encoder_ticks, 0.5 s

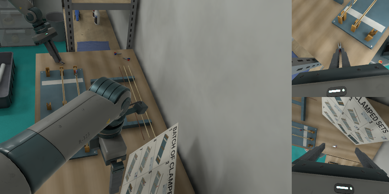R joints -7 97 -1 126 91 -80 37, 395 -493 303, 0 0 -100, 0 -100 0, 128. L joints 19 77 -68 110 -110 22 -22, 409 402 16, 31 -40 -86, -79 -61 0, 10. Torso joints 863. Base. Camera 271 -829 917, 38 62 -69, 90 -41 14
1968,3148,2038,3486,3080,1142,2465,128,2263,2928,1272,3295,791,2299,1796,10,863,0,0,2048

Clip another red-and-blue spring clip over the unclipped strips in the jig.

1973,3147,2033,3486,3080,1141,2465,128,2271,2955,1285,3334,795,2319,1821,7,863,0,0,2048
